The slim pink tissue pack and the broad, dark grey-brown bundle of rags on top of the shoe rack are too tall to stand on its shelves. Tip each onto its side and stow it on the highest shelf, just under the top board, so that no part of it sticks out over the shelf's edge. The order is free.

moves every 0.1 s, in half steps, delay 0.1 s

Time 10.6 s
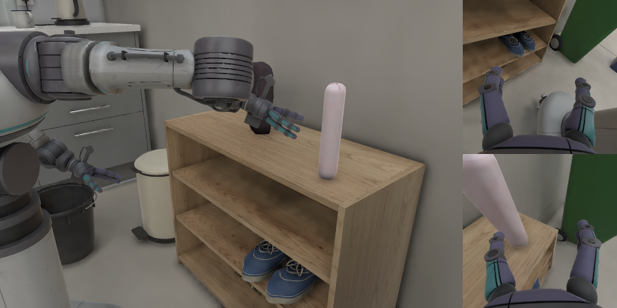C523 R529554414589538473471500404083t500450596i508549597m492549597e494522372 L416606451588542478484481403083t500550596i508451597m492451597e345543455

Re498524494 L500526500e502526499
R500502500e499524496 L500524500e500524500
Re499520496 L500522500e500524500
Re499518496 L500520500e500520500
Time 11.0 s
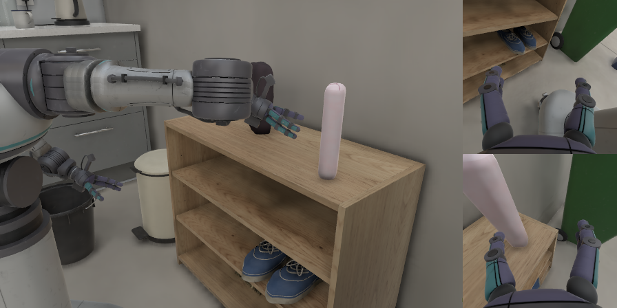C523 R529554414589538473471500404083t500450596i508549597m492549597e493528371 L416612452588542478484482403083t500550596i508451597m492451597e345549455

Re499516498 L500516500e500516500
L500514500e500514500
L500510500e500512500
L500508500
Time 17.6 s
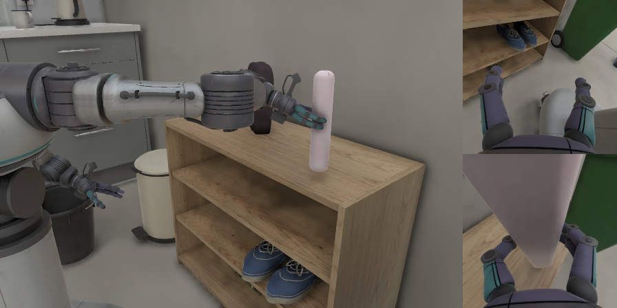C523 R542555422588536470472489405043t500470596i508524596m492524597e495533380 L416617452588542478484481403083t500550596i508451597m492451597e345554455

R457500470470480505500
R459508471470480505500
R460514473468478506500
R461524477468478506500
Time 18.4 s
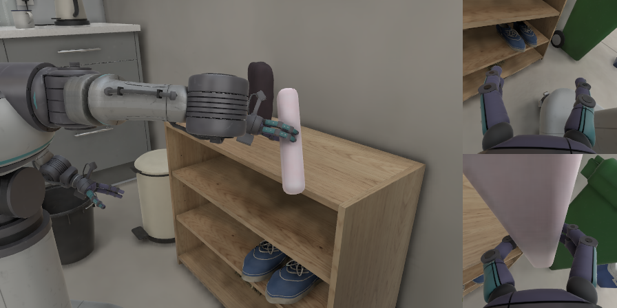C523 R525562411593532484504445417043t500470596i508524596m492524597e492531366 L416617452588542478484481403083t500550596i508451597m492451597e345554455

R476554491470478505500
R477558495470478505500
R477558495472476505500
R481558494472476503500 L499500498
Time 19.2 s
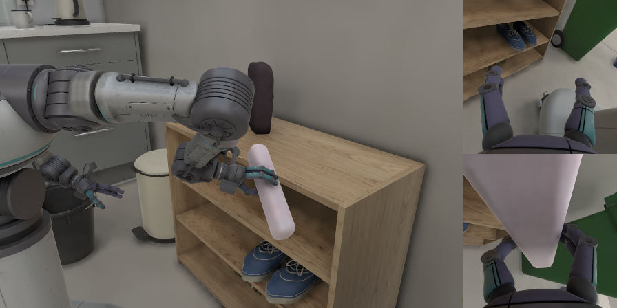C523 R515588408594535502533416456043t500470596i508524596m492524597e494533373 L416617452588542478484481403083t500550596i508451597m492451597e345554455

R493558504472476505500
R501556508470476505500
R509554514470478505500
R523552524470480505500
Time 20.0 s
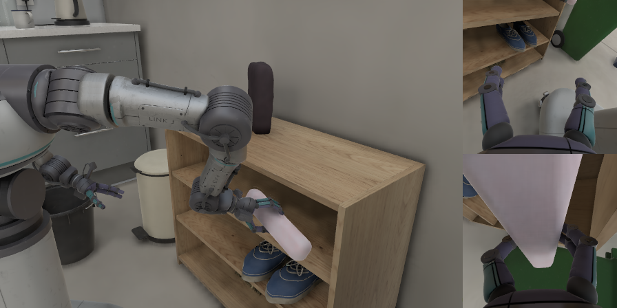C523 R521612417586548514547412511043t500470596i508524596m492524597e495542386 L416617452588542478484481403083t500550596i508451597m492451597e345554455

R571536557471480509500
R565532552479486507500
R557530545489492504500
R542528531
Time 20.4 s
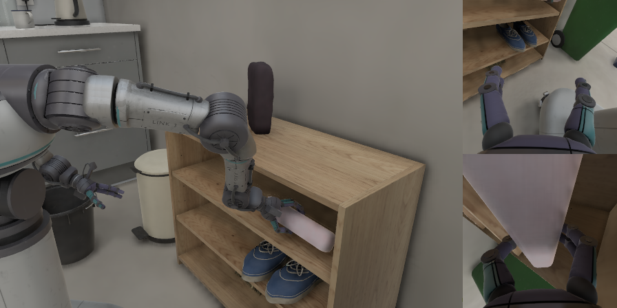C523 R535620429581556515549420535043t500470596i508524596m492524597e493548396 L416617452588542478484481403083t500550596i508451597m492451597e345554455

R528524520
R514518510500500500500
R503514503
hold
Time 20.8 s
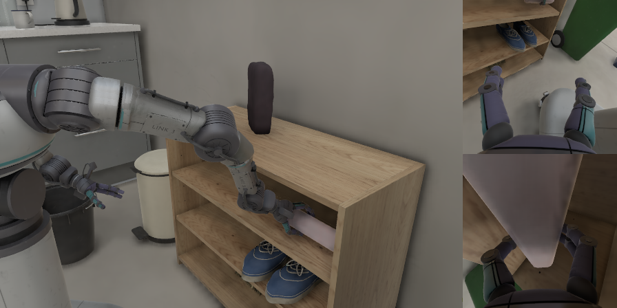C523 R542626434581557515549421537043t500470596i508524596m492524597e489555404 L416617452588542478484481403083t500550596i508451597m492451597e345554455

hold
R499500498
hold
Rt500513499i500491499m500490498
Rt500504500i500497500m500497500
Rt500499500i500501500m500501500
hold
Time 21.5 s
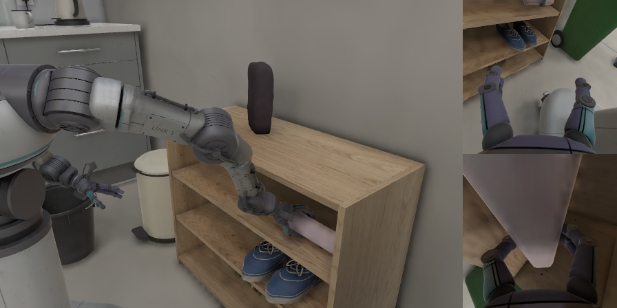C523 R542627434581557515549421537044t500469596i508525596m492524597e488556404 L416617452588542478484481403083t500550596i508451597m492451597e345554455

Ri500501500m500501500
Rt500501500i500501500m500501500
Rt500499500i500503500m500503500
Rt500495500i500509500m500509500
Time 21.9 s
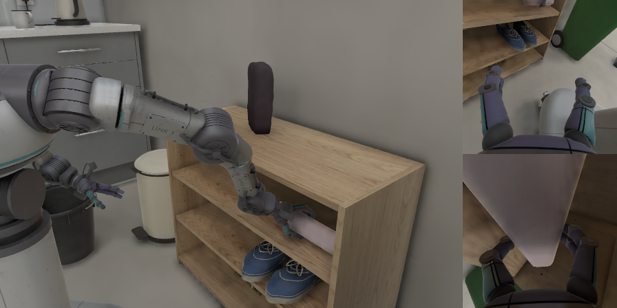C523 R542627434581557515549421537049t500467596i508527597m492527597e488556404 L416617452588542478484481403083t500550596i508451597m492451597e345554455

Rt500491500i500512500m500512500
Rt500487499i500513500m500514499
Rt500493500i500508500m500509499
Rt500498500m500504500
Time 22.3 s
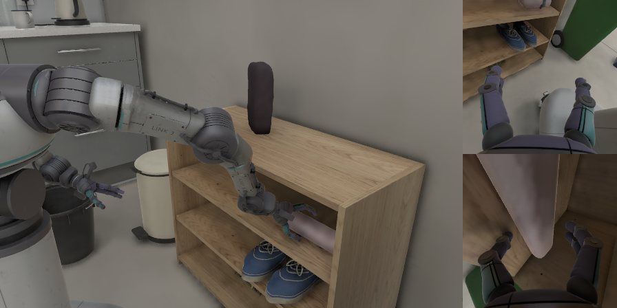C523 R542627434581557515549421537068t500458596i508537597m492538597e488556404 L416617452588542478484481403083t500550596i508451597m492451597e345554455

hold
hold
hold
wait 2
R491490499t500496500i500504500m500503500e508492487
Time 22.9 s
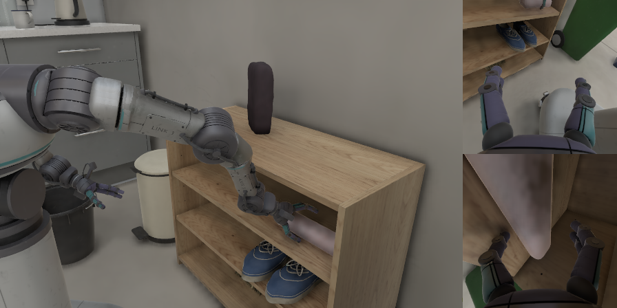C523 R542627434581557515549421537073t500457596i508541597m492542597e488556404 L416617452588542478484481403083t500550596i508451597m492451597e345554455

R478480497t500495500m500504500
R463472491499500498500t500497500
R449466487
R434464479t500501500
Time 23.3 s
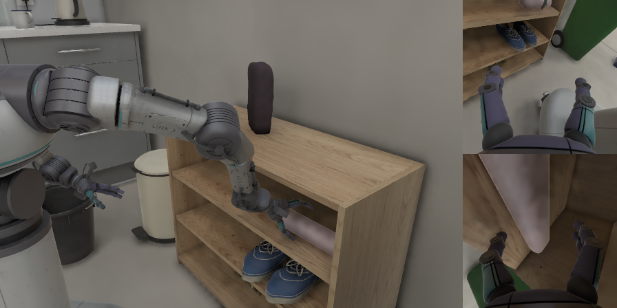C523 R537624433581557515549421538081t500453596i508545597m492545597e491551400 L416617452588542478484481403083t500550596i508451597m492451597e345554455

R422466473
R412470474503498503500
R407470480506496506500
R408460490508494506500
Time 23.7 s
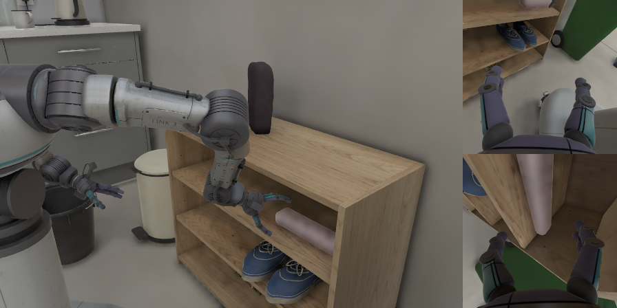C523 R521616428580557516549421537080t500454596i508545597m492546597e494544392 L416617452588542478484481403083t500550596i508451597m492451597e345554455

R415448504513494506500
R430434523515494508500
R447424536515494508500
R467420548515494508500
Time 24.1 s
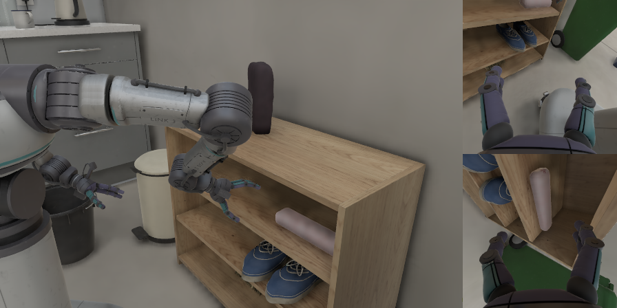C523 R502605429577559525551420532080t500454596i508545597m492546597e495541387 L416617452588542478484481403083t500550596i508451597m492451597e345554455

R484420560515494508500
R496420564515492506500
R503422566515492506500
R507422567515494506500
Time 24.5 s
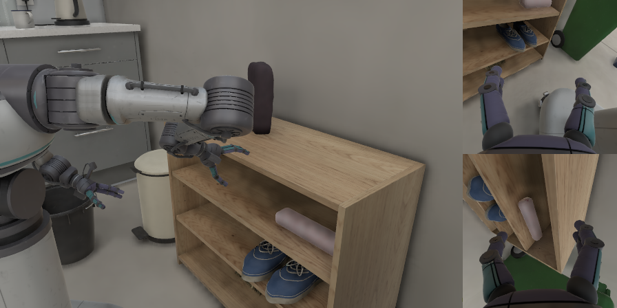C523 R498587441572560535554420526080t500454596i508545597m492546597e495537385 L416617452588542478484481403083t500550596i508451597m492451597e345554455

R510422568513494506500
R512424568513494506500
R513424567515494506500
R513424567515494506500
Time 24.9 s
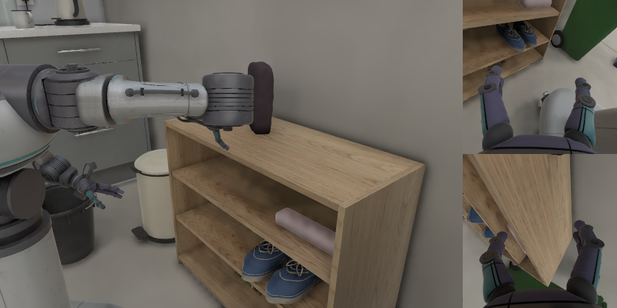C523 R500570457567559545557420520080t500454596i508545597m492546597e495534389 L416617452588542478484481403083t500550596i508451597m492451597e345554455

R513424567515492506500
R514424569515492506500e496490539
R514426569515492506500e492492547
R513432573515492508500
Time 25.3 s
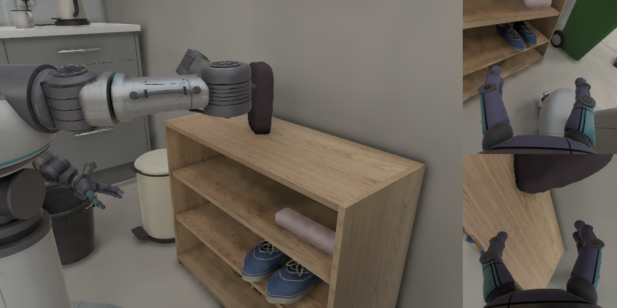C523 R503553472562557554560421514080t500454596i508545597m492546597e495532396 L416617451588542478484481403083t500550596i508451597m492451597e345554455

R513436578515492508500
R510444583515492508500
R509454585515492508500
R508468575511492507500
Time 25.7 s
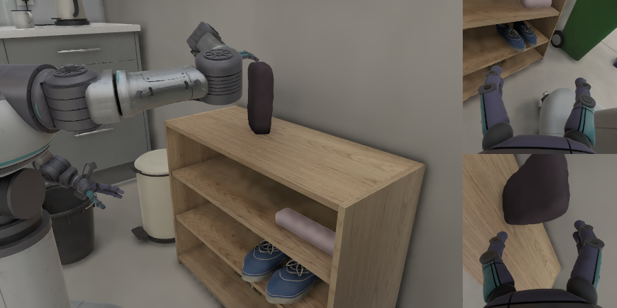C523 R505539490554554564564424510080t500454596i508545597m492546597e491528409 L416617452588542478484481403083t500550596i508451597m492451597e345554455

R508480556508494504500
R505490530
hold
hold
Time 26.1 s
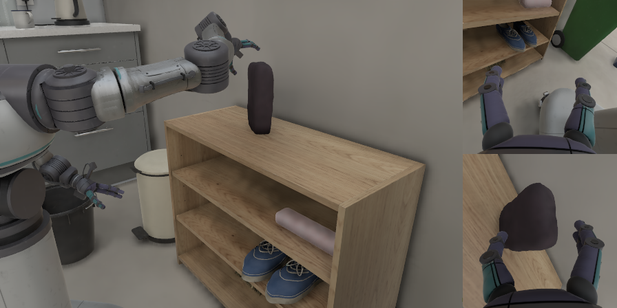C523 R507534502550552570566426508080t500454596i508545597m492546597e485526419 L416617452588542478484481403083t500550596i508451597m492451597e345554455

hold
hold
R507508508t500498500i500502500m500501500
R515518520501502502500t500496500i500504500m500503500
R523528531m500503500
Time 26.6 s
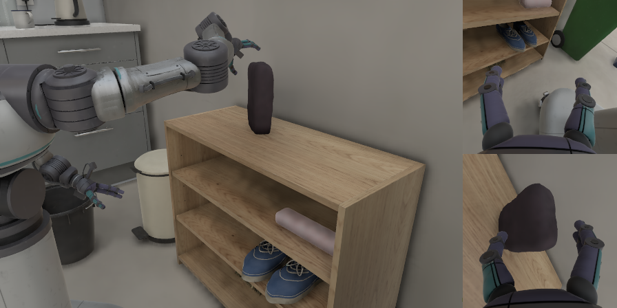C523 R507535503550551570566425508081t500454596i508546597m492546597e485526419 L416617452588542478484482403083t500550596i508451597m492451597e345554455

R526532534502502499500
R526530534
R520526529
R512522517
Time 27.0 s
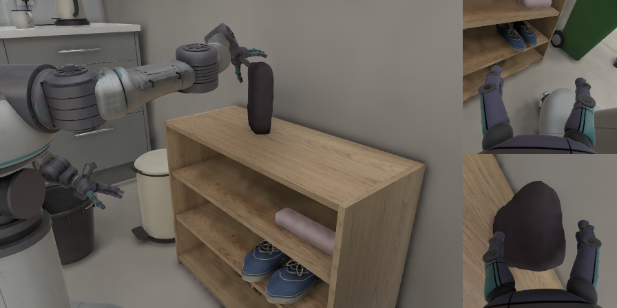C523 R513541510551551569567426506083t500450596i508549597m492549597e479528427 L416617452588542478484481403083t500550596i508451597m492451597e345554455

R507520508
R503516503
R500512500
hold
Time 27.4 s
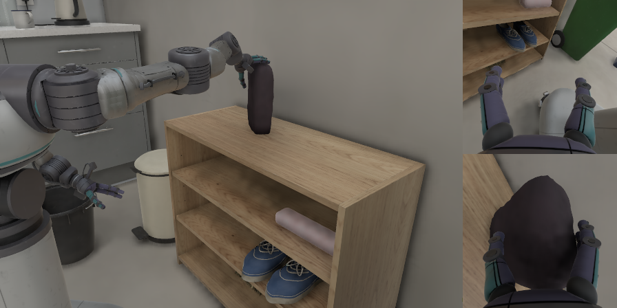C523 R515546513551551570567426506083t500450596i508549597m492549597e475529431 L416617452588542478484481403083t500550596i508451597m492451597e345554455

hold
hold
R493500498501500496500
R482500497501500489500
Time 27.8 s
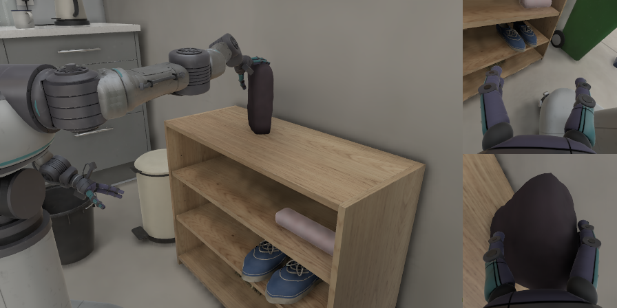C523 R514546513551551570566425506083t500450596i508549597m492550596e476530430 L416617452588542478484481403083t500550596i508451597m492451597e345554455

R472500497500500481500
R463502497501502477500m500498501
R459504497502500474500e513516487
R459506497504500473500e508516491
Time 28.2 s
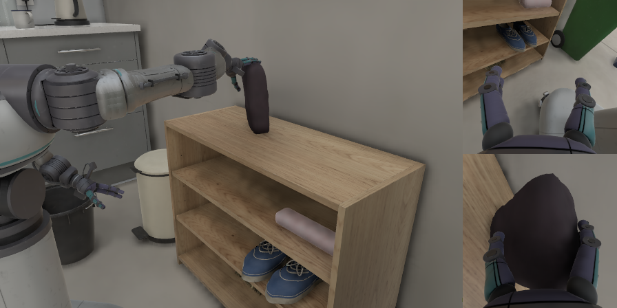C523 R508547512558542570554416505083t500450596i508549597m492550596e479530427 L416617452588542478484481403083t500550596i508451597m492451597e345554455

R463506495505500475500e505510496
R465504497503500476500
R470486497500500481500m500498501
R474472498501500489500m500499500
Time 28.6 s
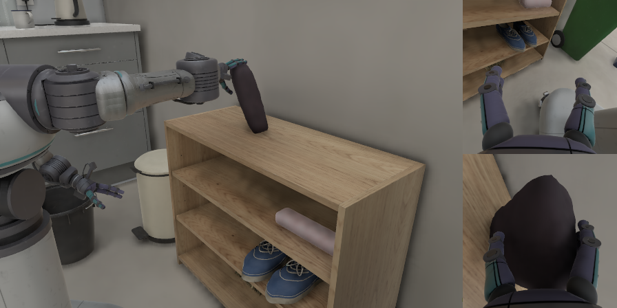C523 R500547512565529570537407503083t500450596i508549597m492549597e480533426 L416617452588542478484481403083t500550596i508451597m492451597e345554455

R489478499500500506500m500501500
R508496499498500526500
R517512501497500535500
R517520501497500535500
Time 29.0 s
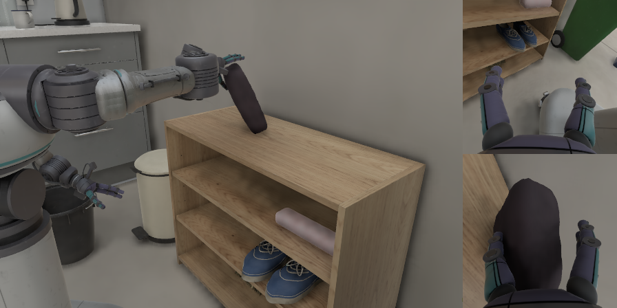C523 R499545511562536570546412504083t500449596i508549597m492550597e480531426 L416617452588542478484481403083t500550596i508451597m492451597e345554455

R515516501497500535500
R511506501497500535500t500501501
R504498501497500535500
R502496499497500535500
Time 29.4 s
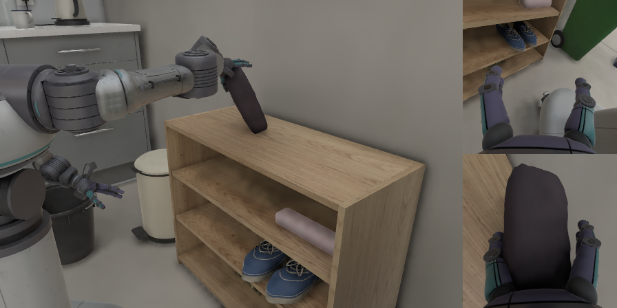C523 R501548512550553569568427506083t500450596i508549597m492550597e480530427 L416617452588542478484481403083t500550596i508451597m492451597e345554455

R502496499497500535500
R502498499498500532500
R502498499499500521500
hold
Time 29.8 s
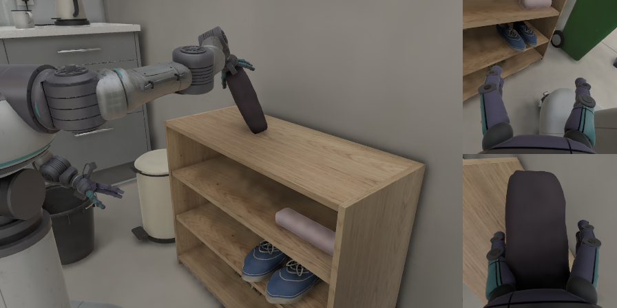C523 R502547512535565568584446507083t500450596i508549597m492550597e478529428 L416617452588542478484481403083t500550596i508451597m492451597e345554455

hold
Rt500501500i500498500m500498500
Rt500505500i500495500m500495500
hold
Ri500496499m500497499
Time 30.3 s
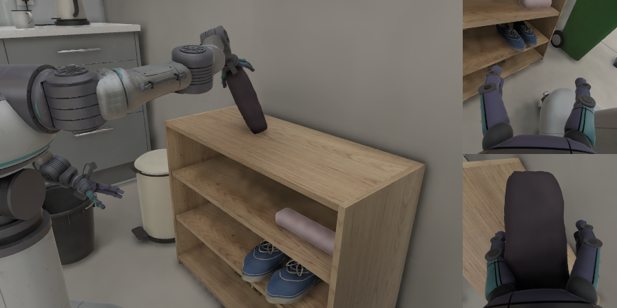C523 R502547512534565568585448508082t500453597i508546597m492546598e477528429 L416617452588542478484481403083t500550596i508451597m492451597e345554455

Rt500503499i500496499m500497499
Rt500503500i500495500m500496500
Rt500503499i500494500m500496499
Rt500503500i500494501m500495500
Rt500503500i500494500m500495500
Rt500503500i500495500m500495500
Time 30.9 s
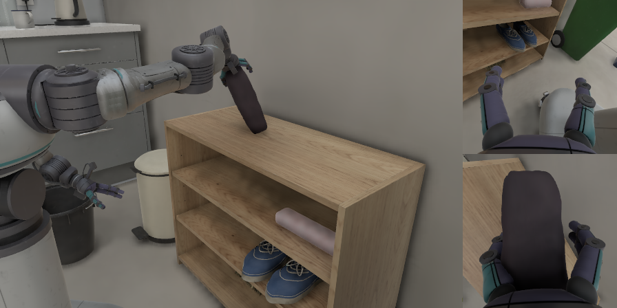C523 R502547512534565568585448508069t500458596i508538597m492540597e477528429 L416617452588542478484481403083t500550596i508451597m492451597e345554455

Rt500504500i500496500m500495500
Ri500495500m500495500
Rt500504500i500495500m500495500
Rt500504500i500495500m500495500
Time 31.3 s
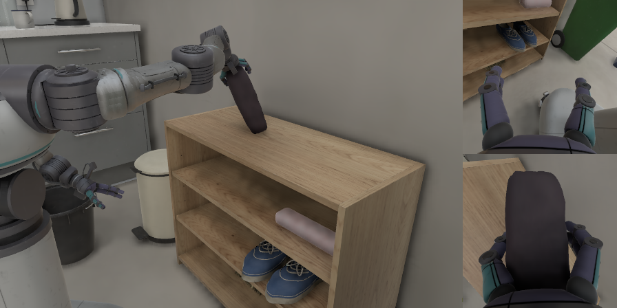C523 R502547512534565568585448508060t500462596i508533597m492534597e477528429 L416617452588542478484481403083t500550596i508451597m492451597e345554455

Rt500504500i500495500m500495500
Ri500495500m500495500
Rt500499500i500499500m500495500
Rm500495500
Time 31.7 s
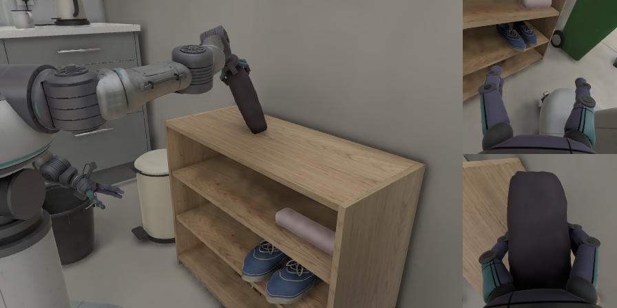C523 R502547512534565568585448508053t500464596i508529597m492529597e477528429 L416617452588542478484481403083t500550596i508451597m492451597e345554455

Rt500508500i500496500m500497500
Rt500520499i500489499m500491499
Rt500529495i500482496m500484497
Rt500528495i500480496m500481496
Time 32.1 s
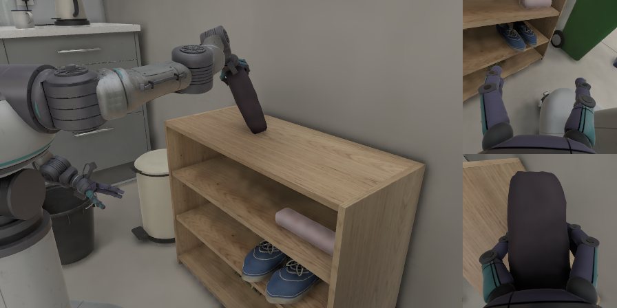C523 R502547512534565568585448508050t500466596i508528597m492527597e477528429 L416617452588542478484481403083t500550596i508451597m492451597e345554455

Rt500527494i500478495m500479495
Rt500526494m500479495
hold
Rt500525494m500483496
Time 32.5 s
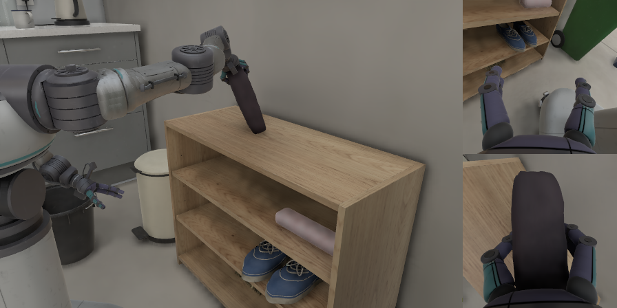C523 R502548512534565568585448508042t500470596i508524597m492523596e477529429 L416617452588542478484481403083t500550596i508451597m492451597e345554455

hold
hold
hold
hold
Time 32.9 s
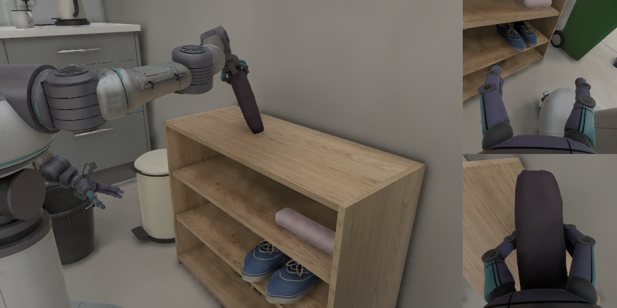C523 R502548512534565568585448508038t500472596i508522597m492521596e477529429 L416617452588542478484481403083t500550596i508451597m492451597e345554455

R497496499
hold
hold
Rt500525492i500479493m500481494
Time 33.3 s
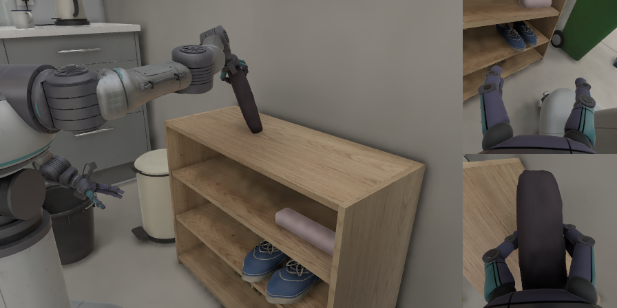C523 R501547512534565568585448508036t500474595i508521596m492520596e478528429 L416617452588542478484481403083t500550596i508451597m492451597e345554455

hold
R499490496
R495480491
R493474485499498498500
